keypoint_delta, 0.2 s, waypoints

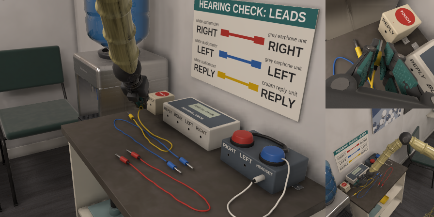R -70 429 1123, 15 71 69, 97 2 -22, 13. Camera 516, 0 38 93, 100 -1 0

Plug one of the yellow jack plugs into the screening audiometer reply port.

R487500487559501484530501479
